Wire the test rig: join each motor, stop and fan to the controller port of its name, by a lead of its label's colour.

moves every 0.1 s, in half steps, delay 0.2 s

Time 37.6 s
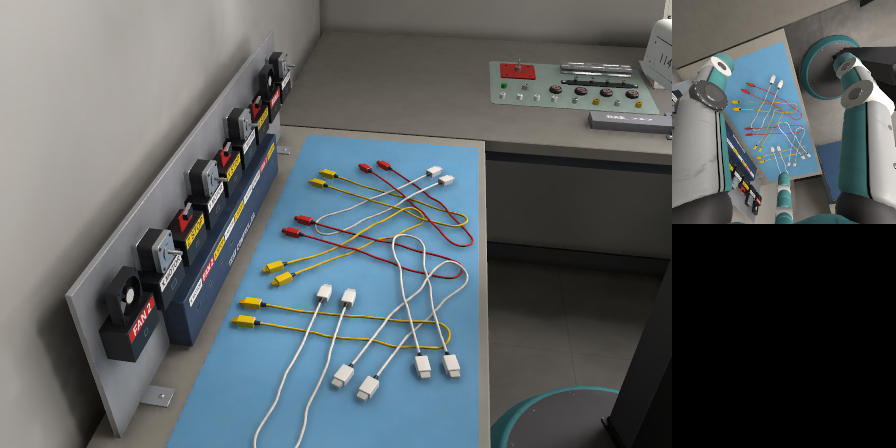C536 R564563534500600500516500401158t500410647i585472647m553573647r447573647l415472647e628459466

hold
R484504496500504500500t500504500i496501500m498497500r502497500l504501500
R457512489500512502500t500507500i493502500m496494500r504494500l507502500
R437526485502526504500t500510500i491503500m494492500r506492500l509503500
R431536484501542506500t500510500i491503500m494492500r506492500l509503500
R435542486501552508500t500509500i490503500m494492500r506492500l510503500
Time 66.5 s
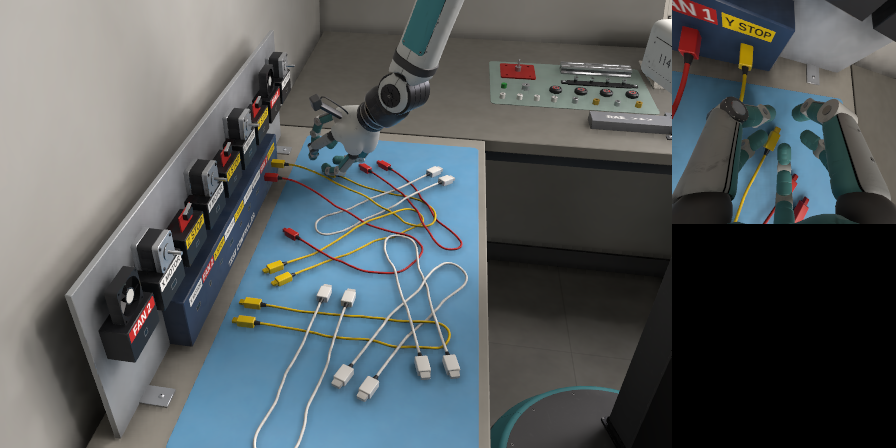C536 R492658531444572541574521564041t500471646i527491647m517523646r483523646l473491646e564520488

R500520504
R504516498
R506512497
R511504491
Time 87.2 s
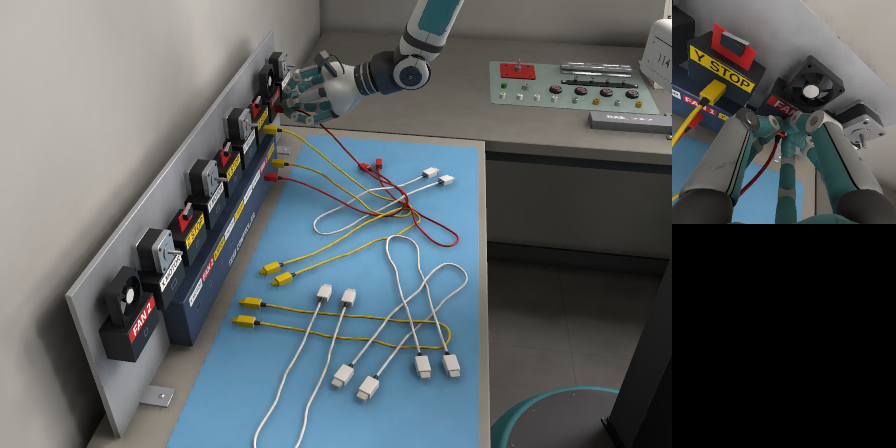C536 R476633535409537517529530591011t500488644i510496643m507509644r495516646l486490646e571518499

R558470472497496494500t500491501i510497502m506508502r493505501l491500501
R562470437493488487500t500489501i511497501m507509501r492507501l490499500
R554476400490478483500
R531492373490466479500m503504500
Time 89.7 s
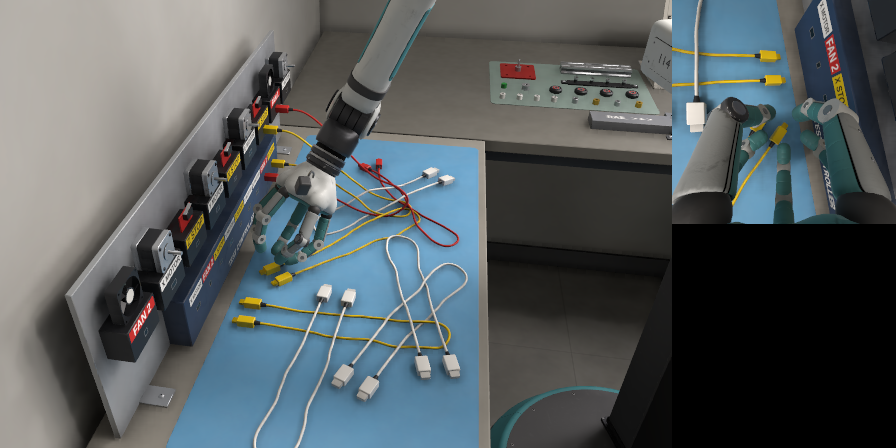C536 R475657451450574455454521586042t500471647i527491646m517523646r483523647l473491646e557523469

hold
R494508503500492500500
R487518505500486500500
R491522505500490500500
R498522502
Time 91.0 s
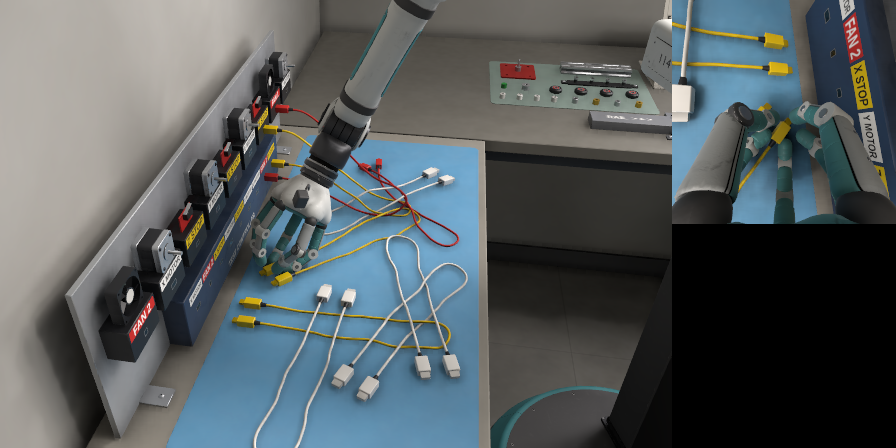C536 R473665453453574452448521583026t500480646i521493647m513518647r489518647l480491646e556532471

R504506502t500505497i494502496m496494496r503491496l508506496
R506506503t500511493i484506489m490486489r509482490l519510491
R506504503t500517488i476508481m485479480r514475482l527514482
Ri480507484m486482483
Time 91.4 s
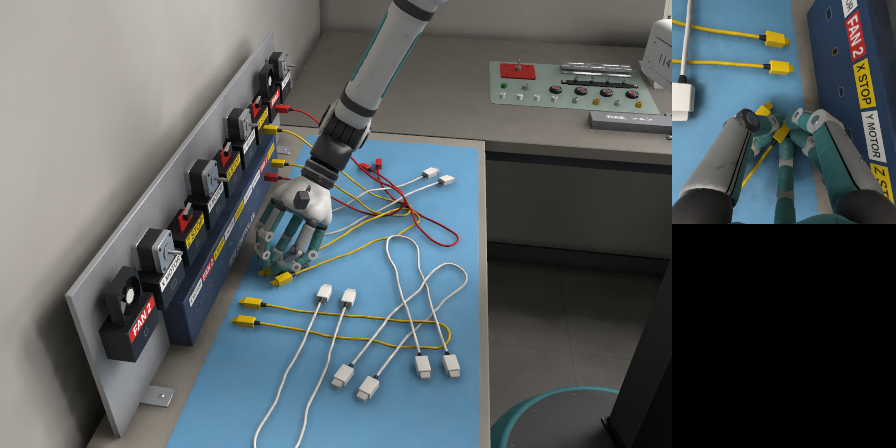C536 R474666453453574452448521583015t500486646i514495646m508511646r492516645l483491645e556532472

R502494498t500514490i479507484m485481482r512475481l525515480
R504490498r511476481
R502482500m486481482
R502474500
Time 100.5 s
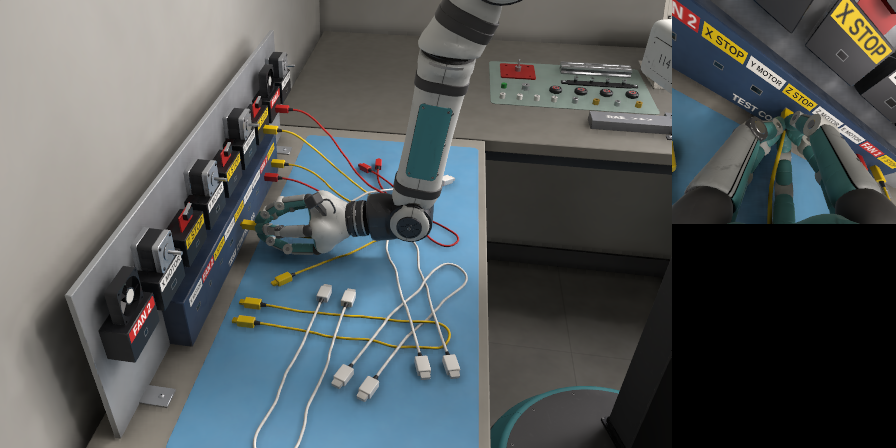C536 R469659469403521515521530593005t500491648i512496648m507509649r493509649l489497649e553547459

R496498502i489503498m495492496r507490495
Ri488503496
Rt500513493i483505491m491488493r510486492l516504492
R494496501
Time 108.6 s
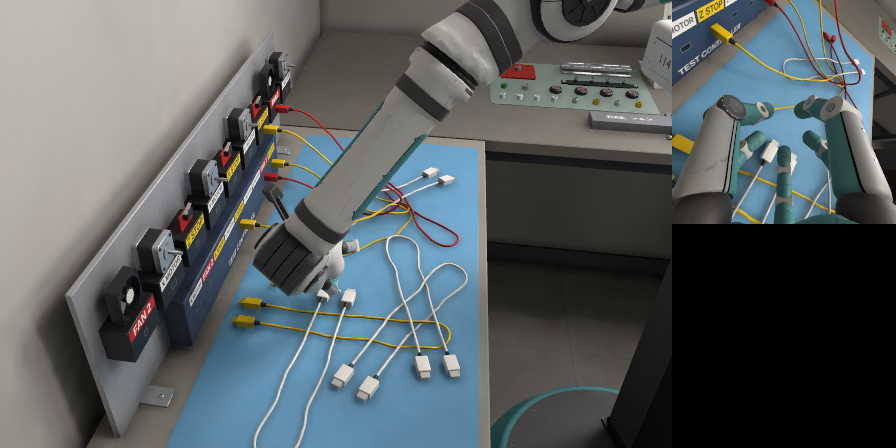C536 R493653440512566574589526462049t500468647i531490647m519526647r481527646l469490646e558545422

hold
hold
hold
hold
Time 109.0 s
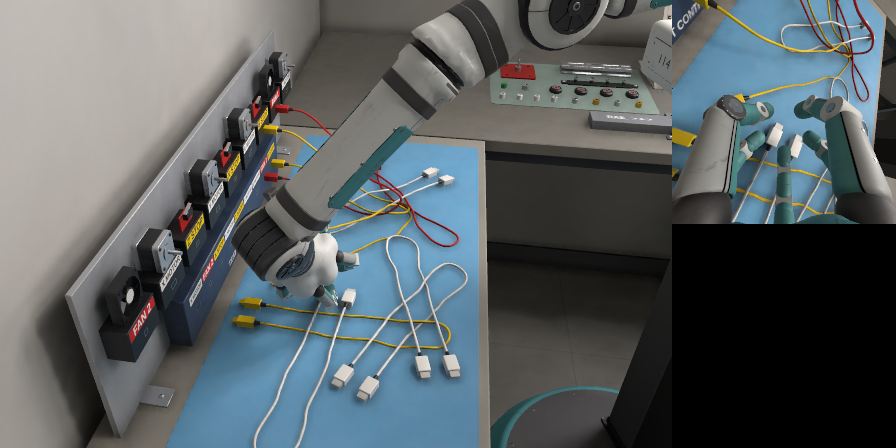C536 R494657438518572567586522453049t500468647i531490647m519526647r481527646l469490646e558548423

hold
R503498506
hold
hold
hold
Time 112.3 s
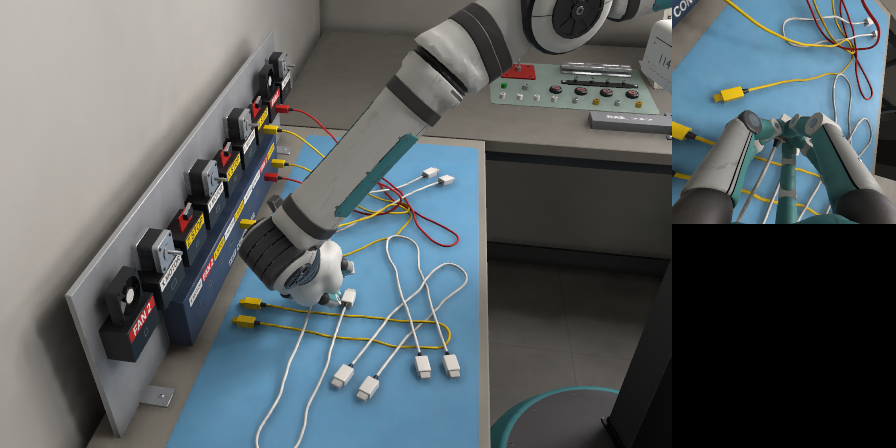C536 R495659437517572567587522455008t500491643i507499641m506509643r497515644l488489645e558548422

R501472510512486501500
R497450522524470505500
R494450534532454506500
R493464545536446506500
R490478549536440504500
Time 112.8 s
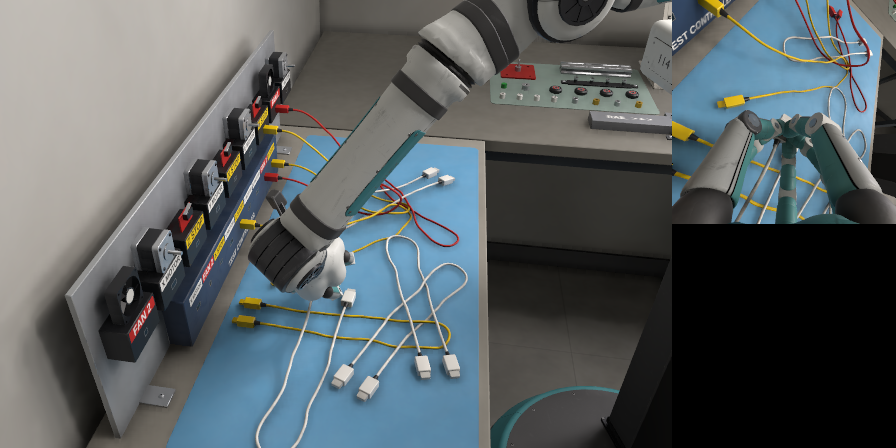C536 R494654439508566575590526466008t500491643i507499641m506509643r497515644l488489645e559543420

R490486551532436502500
R490492551525434497500
R488494551519434494500
R486496553511438491500
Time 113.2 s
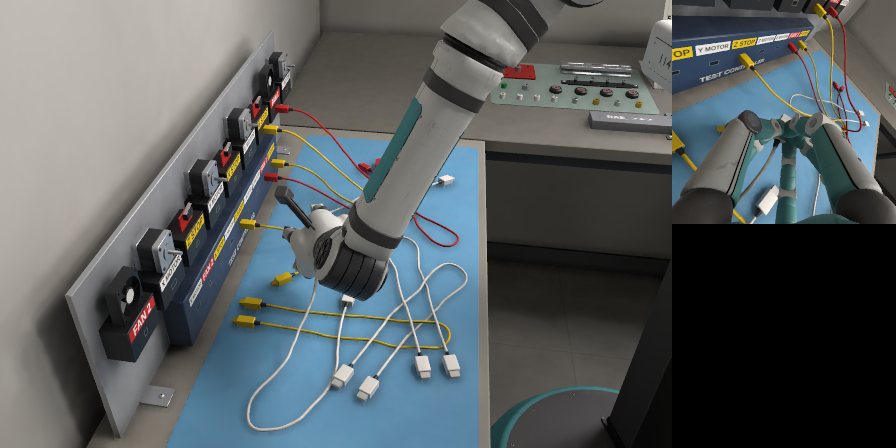C536 R491648449471545585594531515008t500491643i507499641m506509643r497515644l488489645e560534418

R486498553503440490500
R484502552497444490500
R484504552493448491500
R480506554489452491500
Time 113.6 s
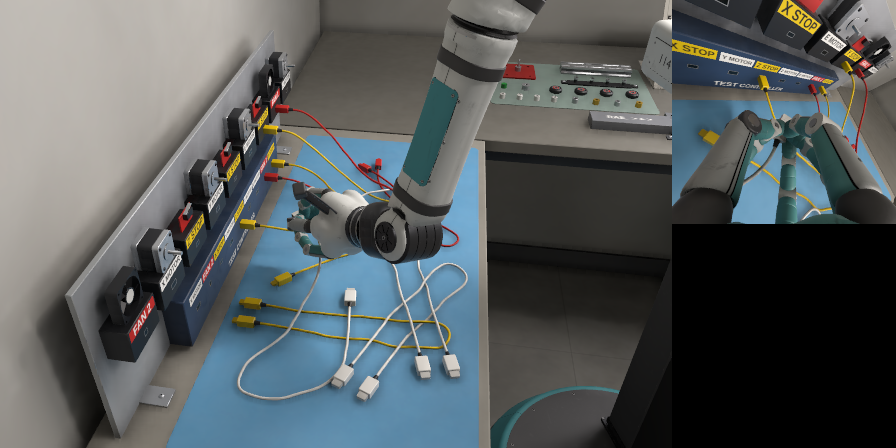C536 R487647461435542563575522562008t500491643i507499641m506509643r497515644l488489645e558523432

R475508556487456490500
R471512559487458492500
R463518562489458495500
R457524561492462497500
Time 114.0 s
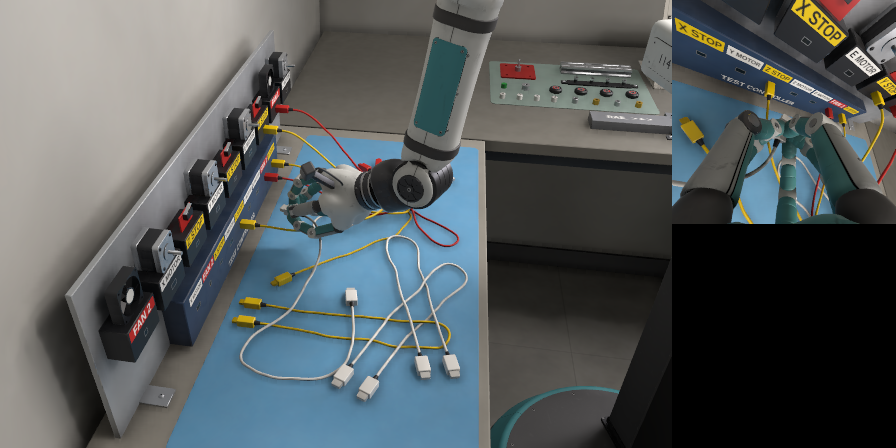C536 R482649470422550538555523581008t500491643i507499641m506509643r497515644l488489645e557519448

R456526549496474500500
R462524530498486500500
R478514514
R493502505
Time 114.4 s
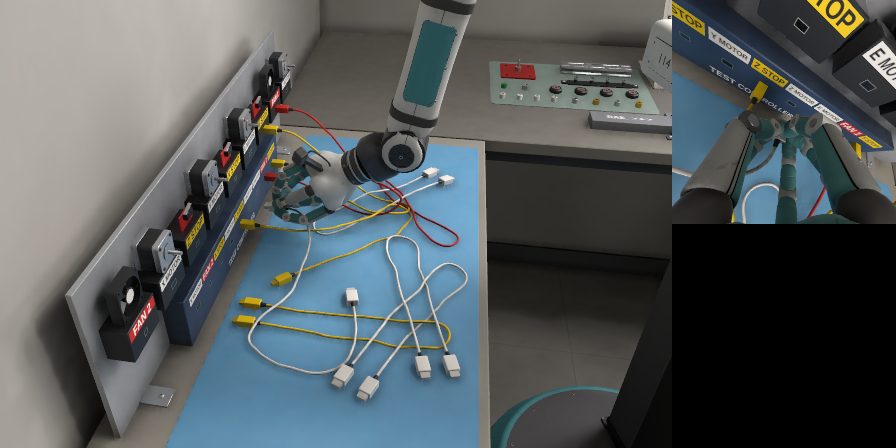C536 R474655481417554514533527590008t500491643i507499641m506509643r497515644l488489645e557524467

hold
Rl524517480
hold
hold
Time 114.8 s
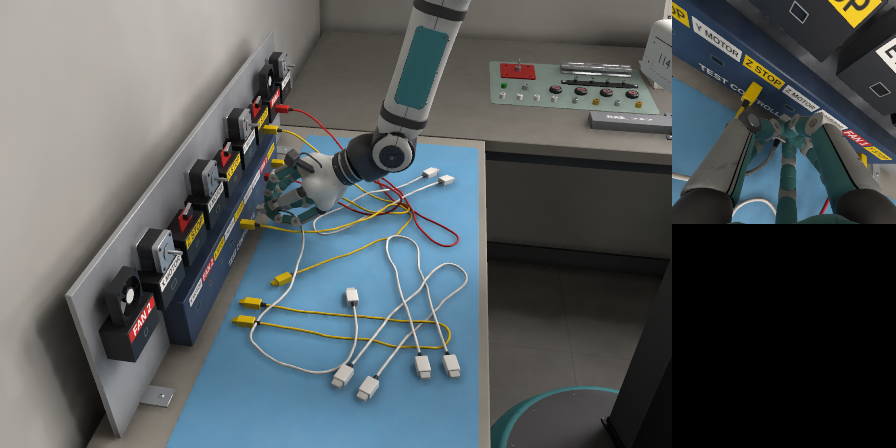C536 R471657483417554512531527591008t500491643i507499641m506509643r497515644l488489645e556527469

R500498498
R498498496
hold
hold
hold
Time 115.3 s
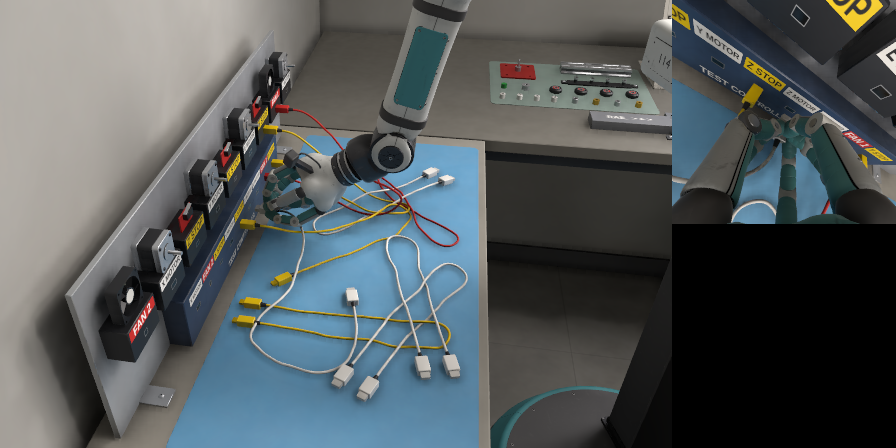C536 R470657482417554512531527591008t500491643i507499641m506509643r497515644l488489645e556527468

R498496502502500502500
R492494503
R490496503
R492498503
R494498501
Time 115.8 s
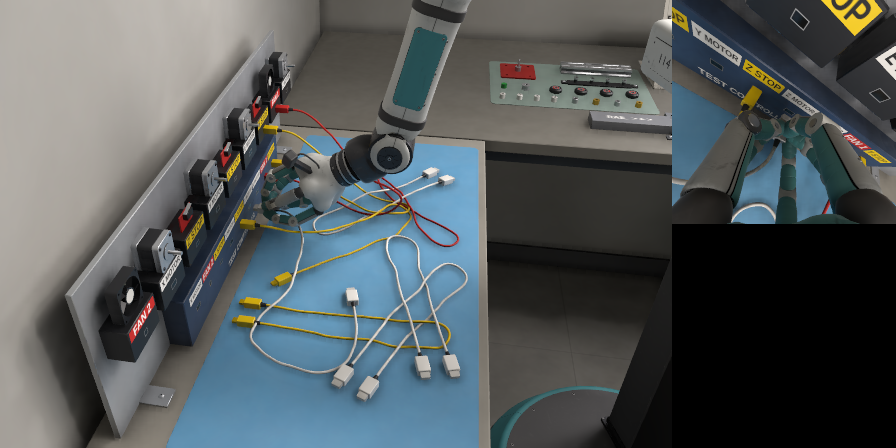C536 R469657482416553513531526591008t500491643i507499641m506509643r497515644l488489645e556527468

R494496501
R494496501
R494498503
R494498501
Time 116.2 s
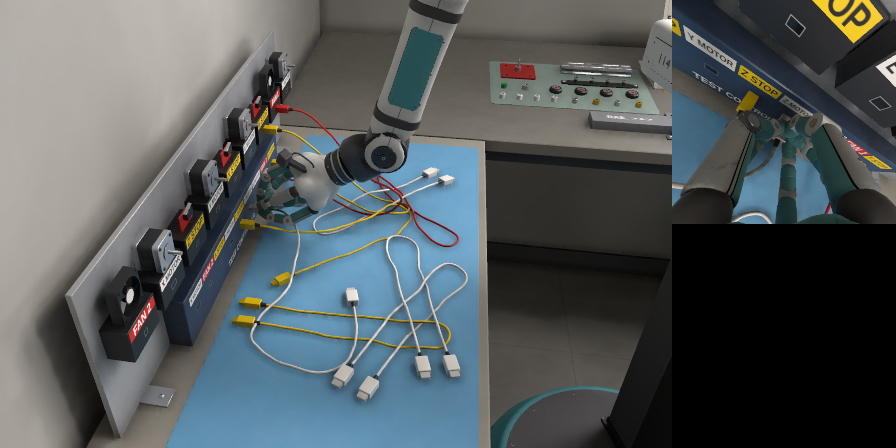C536 R467656483417554513531526591007t500491643i507499641m506509643r497515644l490488644e556528468

hold
hold
R496500502
hold
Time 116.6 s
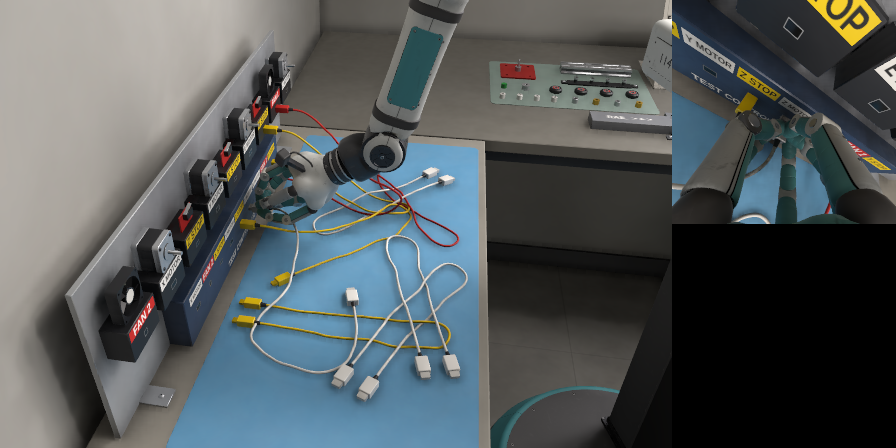C536 R467656483417554513531526591007t500491643i507499641m506509643r497515644l489488644e556528468

hold
hold
hold
hold
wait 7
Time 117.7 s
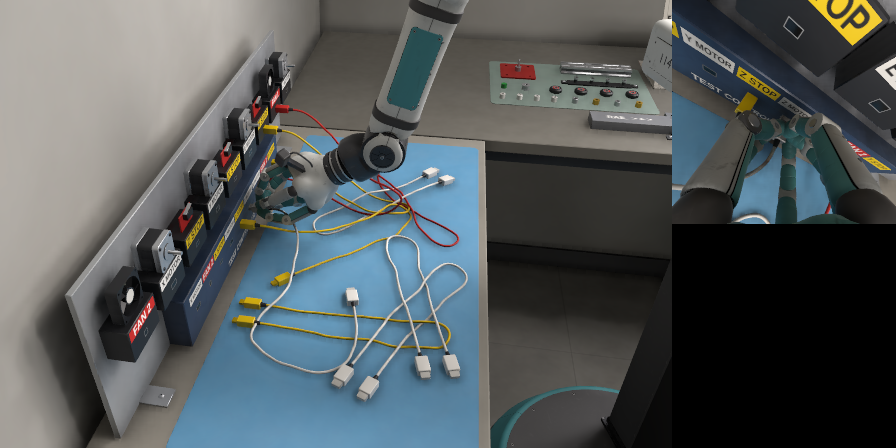C536 R467656483417554513531526591007t500491643i506499641m506509643r497515644l489488644e556528468

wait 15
R496500502
R494502501t500522482i473508474m480472470r516467470l531521468
R488502503t500523481i471508472m479470467r517466467l533522465
R481500504i471508472m479470466
R475500505t500524481l533522465
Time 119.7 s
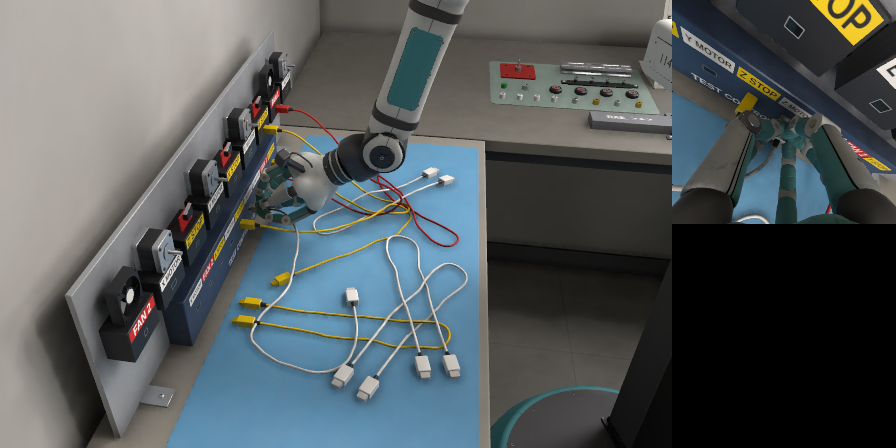C536 R467656483417554513531526591007t500491643i505500640m506509643r497515643l490488644e556528468

R471502505
R471500505
R483500504t500523481l531522468
hold
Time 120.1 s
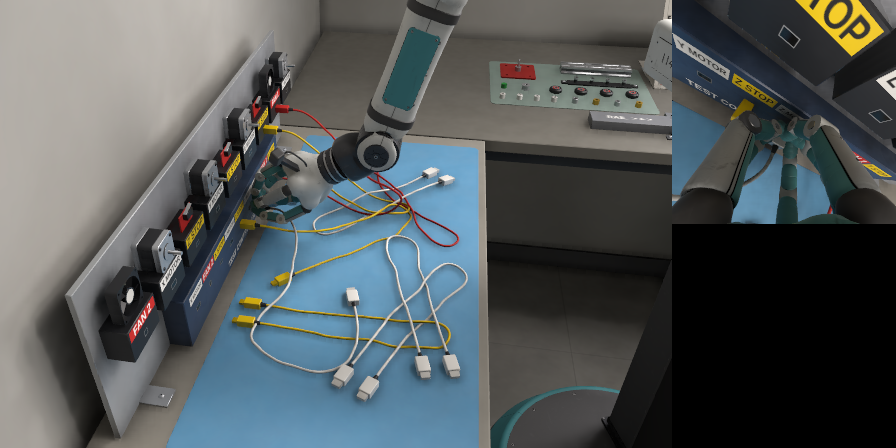C536 R464656483417554513531526591007t500492642i503500639m506509643r499515643l492489642e556529468

Ri474507474
R487502505t500492504i510495508m504504503r490500504l492506504
Ri507496508l492506504
R492502503500500502500t500505497i495501497m493489493r502485493l510512493
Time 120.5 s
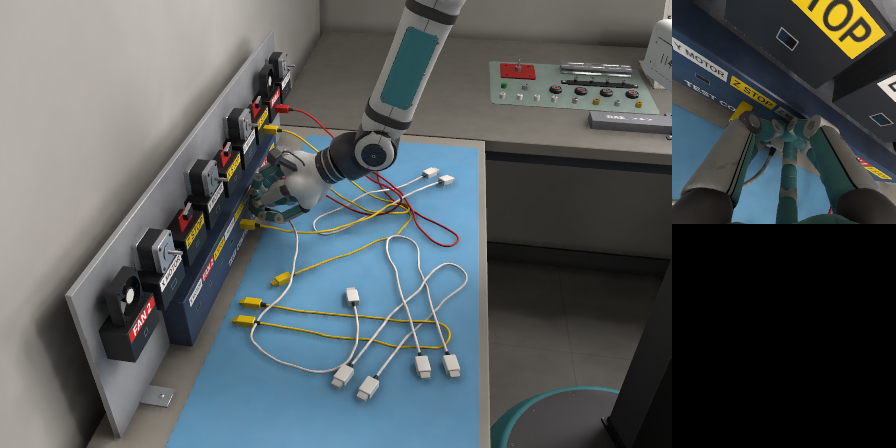C536 R464656483417554513531526591007t500492642i503500639m506509643r498515643l491489643e556529468

Rt500516490i480505484m485478482r514475481l525516480
Rt500515490i482505484m486479482r513476481l524515481
Rt500510494i488503491m490484488r509488490l517508488
R495498506t500505497i493501495m494488492r506495495l511506492
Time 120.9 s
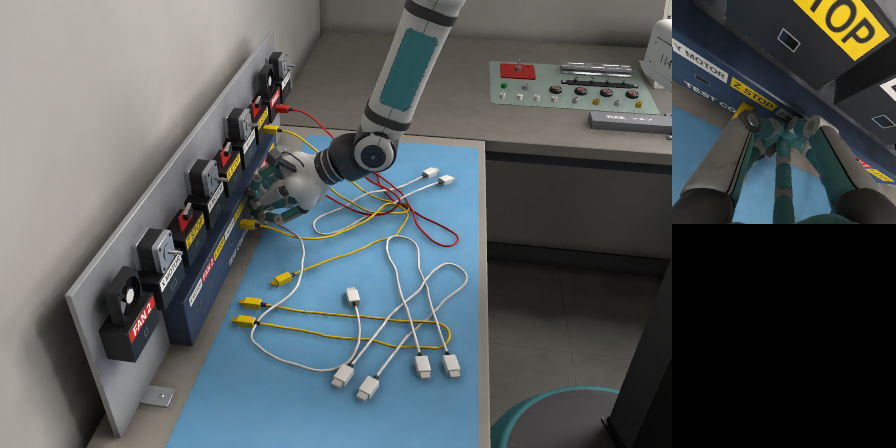C536 R463656483416553512531527591002t500492642i504500641m504510643r494506641l490495643e555530468

R498498504t500501500i498499499m498492496r503500499l506504496
R500498504t500498502i503497502m501496499r500504502l501502499
R500498502
R500498502502502504500
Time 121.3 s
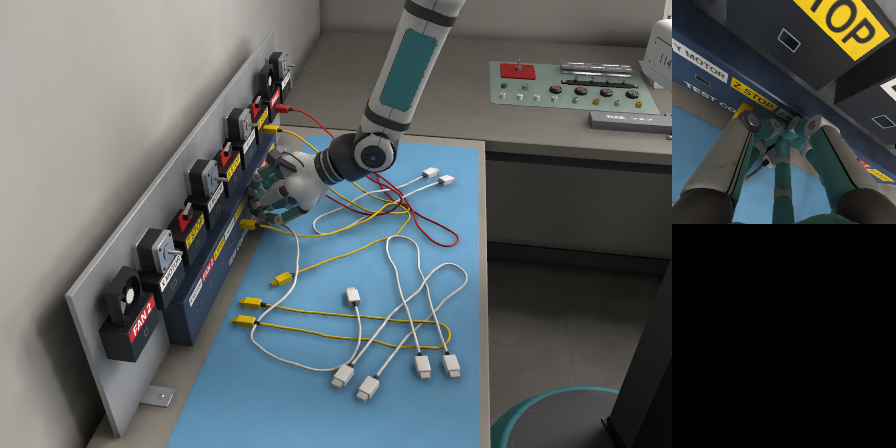C536 R463656483416553512531527591004t500491643i505500641m505511644r493506642l489494644e555530468

R500498502503500512500l503503498
R502498502502500516500r501501500
R502498500502500518500
R504496498502500516500t500498500i503498501m500497498r499502500l501501499
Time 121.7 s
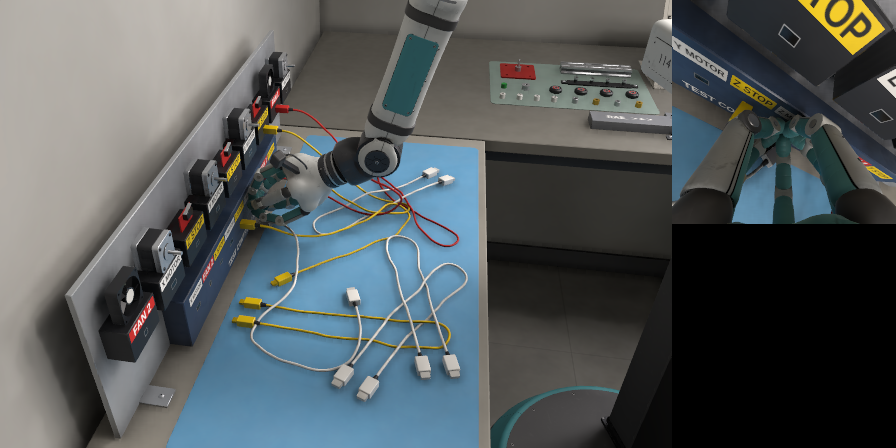C536 R464657483414549513529527592007t500489644i507499642m506511645r493509643l487495645e555531468

R506494499502500514500t500491501i510495503m505504500r495507502l494499501
R508496501501500510500t500485502i518493504m509511501r491513503l487496502
Rt500485502i518494504m510512502r491513503l485495502
R506500501502500504500i513496502
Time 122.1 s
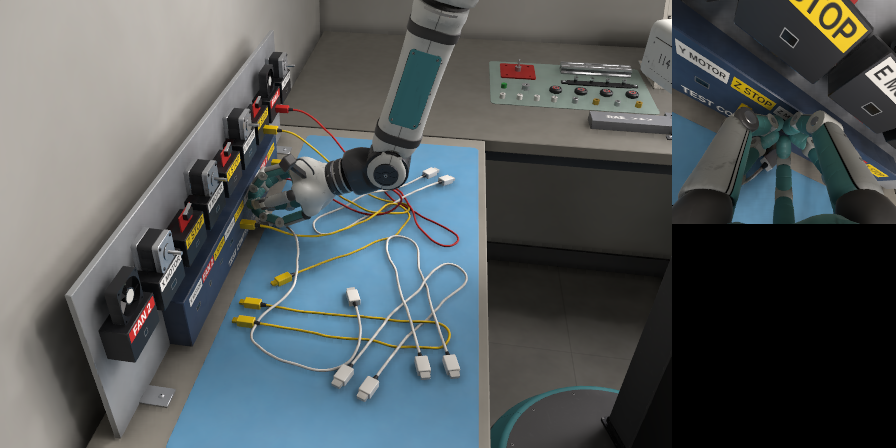C536 R464656483409539514526529592016t500483645i512496644m509513645r490513644l485495645e555535468

R508500499501500506500i511497502
R514504498501500510500i510497502m501502500
R523510497503500512500t500501500i506498502m499500500
R525514497502500514500t500505500i498501501m497497500r502497500l503501500
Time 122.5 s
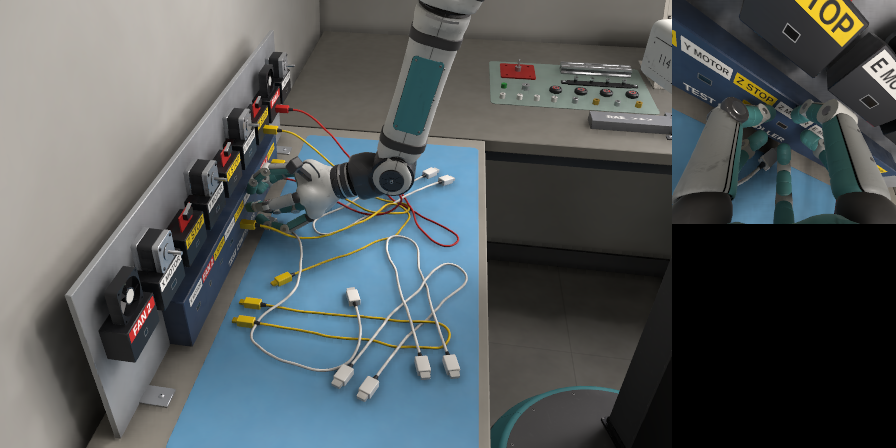C536 R466656483407535514525530592042t500471647i527492646m517523647r483523646l472491646e555537468

R523512497502500516500t500506500m497496500r503496500l504501500
R518510498502500514500i494502499m497496500
R512506499503500510500i494502499r503497500l504501500
R508502499501500506500t500503498i495501498m498496498r503497498l503501499
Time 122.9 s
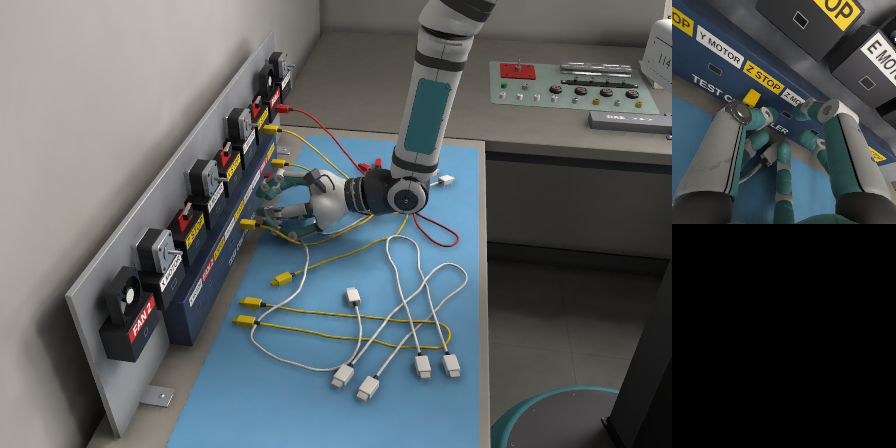C536 R470659482404525515522530593035t500476647i527492647m515521647r484521647l475492646e554543469

Rt500507497i491502496m495493496r505493496l507503497
Rt500499500i499500500m500500501r500499500l500501500
Ri501500502m501502502r499501502l498500502
Rt500496502
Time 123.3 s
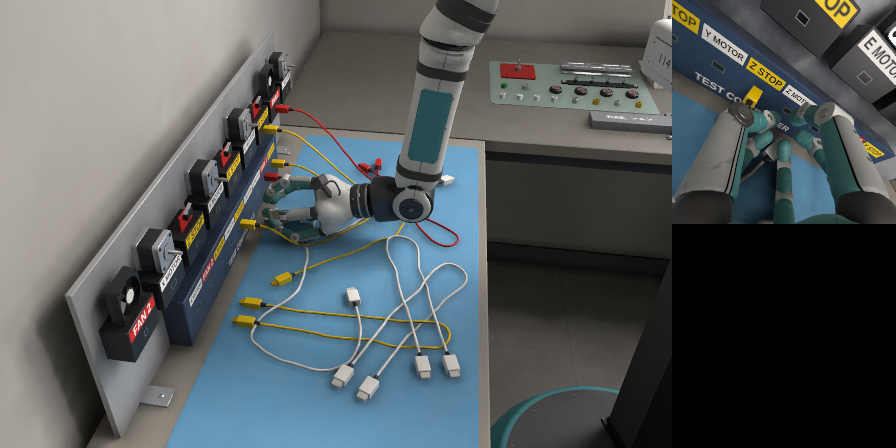C536 R471659482403521515521531593022t500481645i519494644m511515645r489516644l481493644e554547469

hold
R502498500500502498500t500498500i502499500m502503500r498503500l496499501
R506492501497512490500t500494500i505498500m504505500r496505500l492498501
R510486499492522481500t500491500i508497500m506508500r495508500l488497500
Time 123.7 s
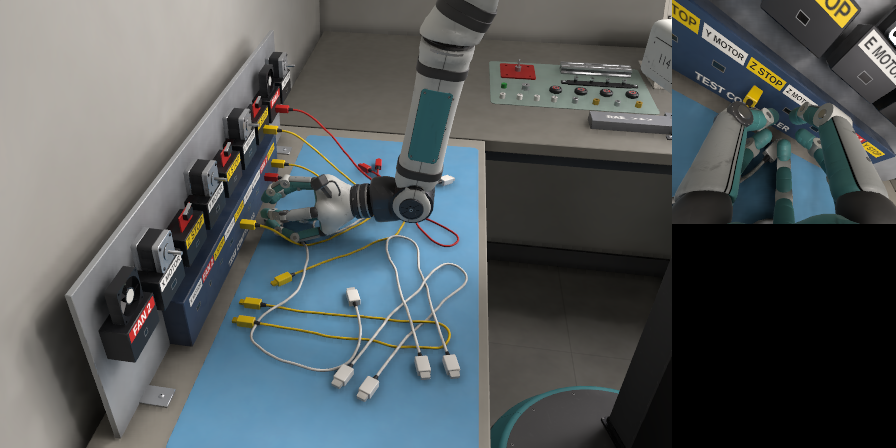C536 R471659482403521515521530593030t500477647i522493647m513518647r487518647l478492647e554547469

R508482497491526477500l488497500
R506484499491526477500m503504500r497504500l493498499
R504488500491526477500
R500490502489526475500i501500500l502500500
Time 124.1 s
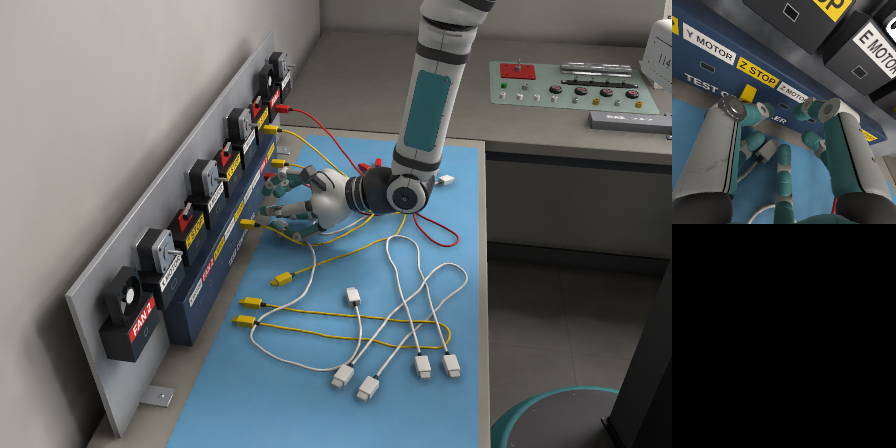C536 R473657482411535528539531587047t500468647i529490647m518526647r482525647l467490647e554538463

R494490501489526475500l503501500
R490492503491526475500l504501500
R488496503491526475500
R486496500490524479500
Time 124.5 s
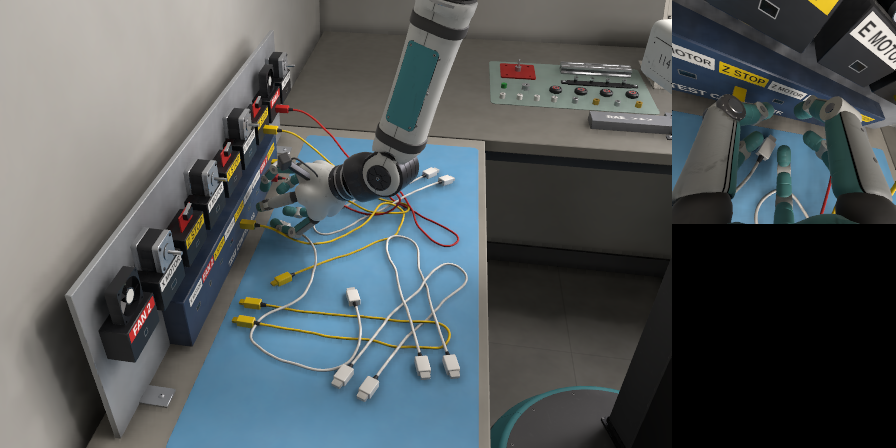C536 R472656483425553540560528575049t500468647i531490647m519526647r481526647l467490647e554528457

R492498499493514487500
hold
hold
Rl500499500
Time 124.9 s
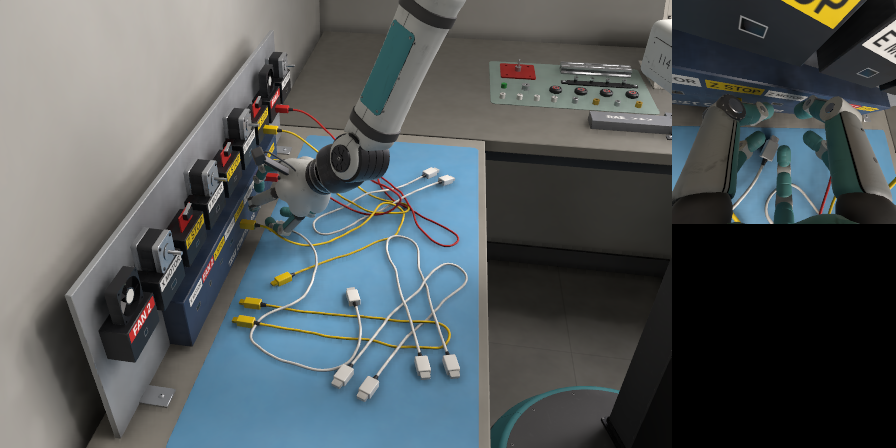C536 R470656483439564546573524564049t500468647i531490647m519526647r481526647l469491647e555525454

hold
R502498502
R504498504
hold
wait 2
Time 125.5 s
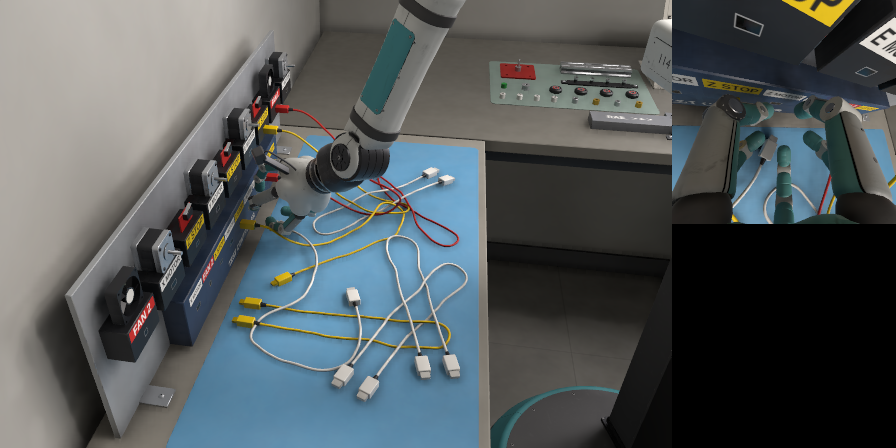C536 R470656483439564546573524564049t500468647i531490647m519526647r481526647l469490647e555525454

R506498499494514495500
R511498495489526489500
R513498493487530486500
R513500493487528486500
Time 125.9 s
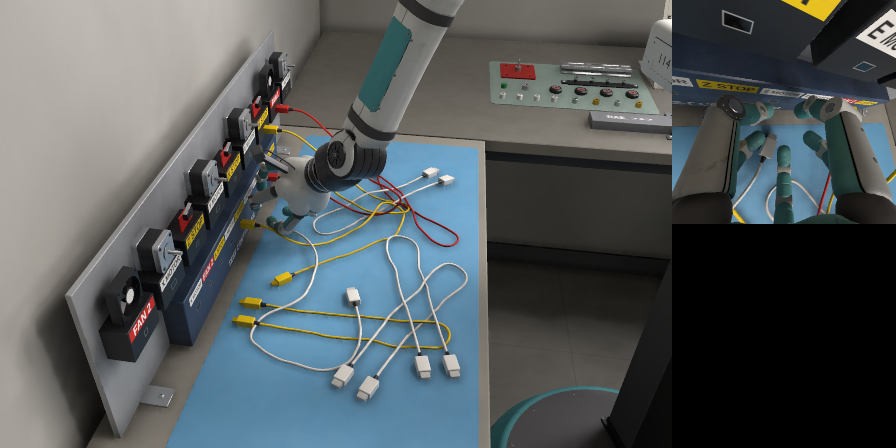C536 R471656483443567548578523559049t500468647i531490647m519526647r481526647l469490647e555525453

R509500495491518491500
hold
hold
hold
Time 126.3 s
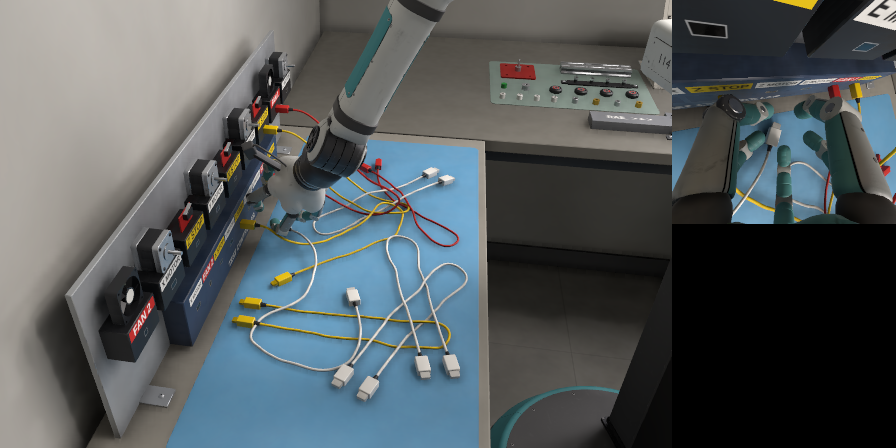C536 R473657482457575551588521544049t500468647i531490647m519526647r481526647l469490647e555524451

R504502504498492498500
R505508507496482498500
R505510509494478495500
R505510507494480495500
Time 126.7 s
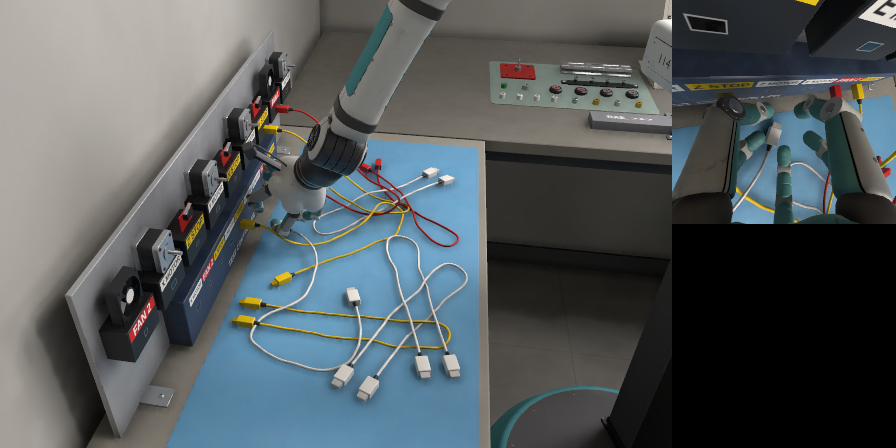C536 R473657482456575549586520547049t500468647i531490647m519526647r481526647l469490647e555524452

R504514504496488498500
R502520502
R502522500
R502518500t500502500i498501500m499498500r501499500l501501500
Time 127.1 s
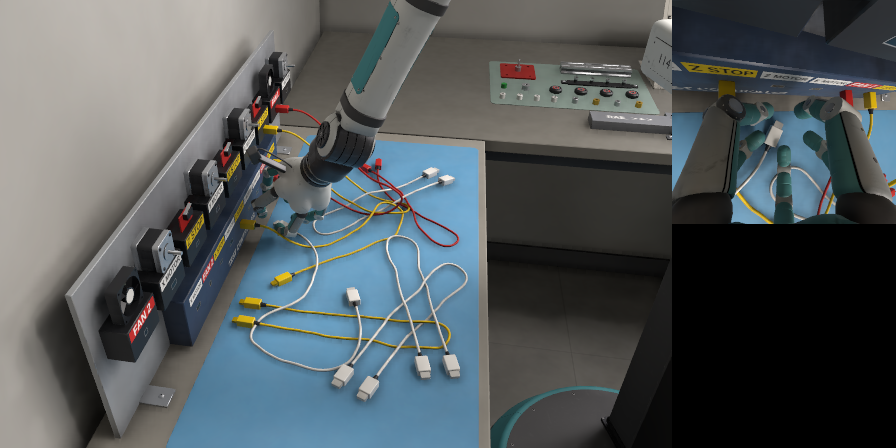C536 R474661483452578541580520556049t500468647i531490647m519526647r481526647l469490647e556523456

R504510500t500505500i494502500m497495500r503496500l505502500
R506506499t500509500i491503500m495493500r505493500l508503500
R504506498t500510500i490503500m494491500r505491500l509504500
R504504498t500511500i489503500m493491500r506490500l510504500
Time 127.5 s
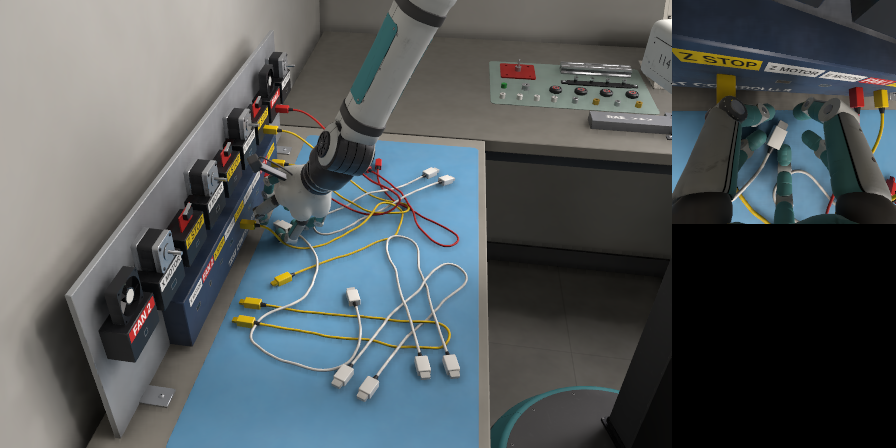C536 R474664483452578541580520556043t500471647i527491647m517524647r483524646l473490646e555527456

R504504498t500508500i494502500m493491500r498500500l499501500
R504504498t500505500i494502500m496495500
R504504498t500502499i496502498m498497498r501494498l504504498
R506504499t500509495i486505492m493490492r507485494l515508494
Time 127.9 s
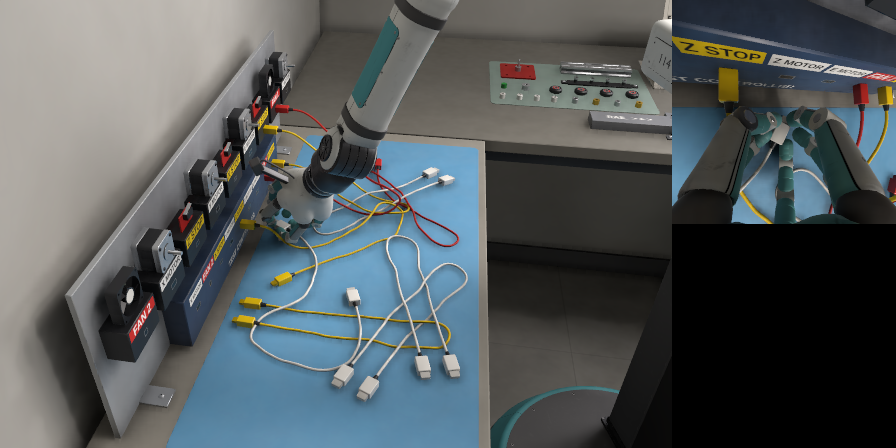C536 R475665482452578541580520556021t500483647i517495647m509513647r489520646l480491646e555527455

R506504499t500516490i477507484m487482484r513476486l524511486
R502502500t500520487i473508479m484478480r516471479l529515479
hold
R502500500i479507483
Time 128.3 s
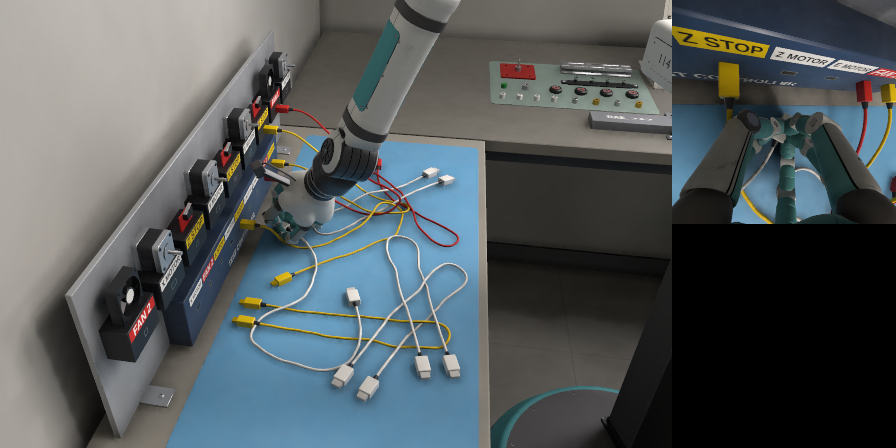C536 R475666482452578541580520556009t500490643i508498642m506509643r495516644l486489645e554528455

R502498500
R502492500
R502484500
R502474500
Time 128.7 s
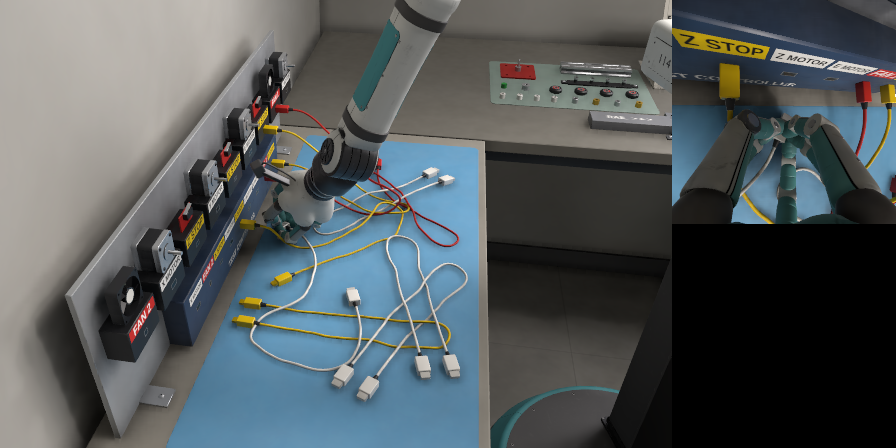C536 R475666482452578541580520556008t500490643i506499641m506509643r497515644l488489644e554528455

R502470502
R502470502
R504482500
hold
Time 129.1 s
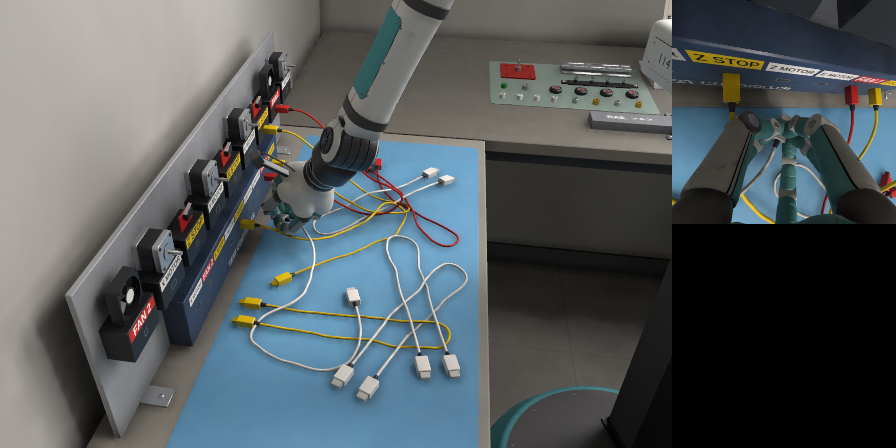C536 R475661482452578541580520556008t500491643i506499641m506509643r497515644l489489644e555524455

hold
R500498502
hold
R502494502502498500500
